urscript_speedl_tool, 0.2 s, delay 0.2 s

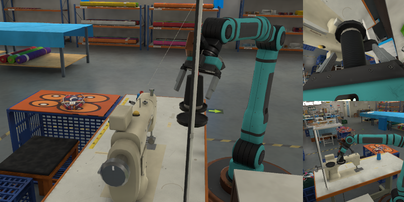R 137 292 924, -37 82 -44, 76 0 -65, 110. Camera 640, 0 33 94, 100 -1 0

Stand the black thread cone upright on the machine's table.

speedl(in_tool([0.003, 0.000, 0.000, 0.00, 0.00, 0.00]), a=5)
rq_move(93)
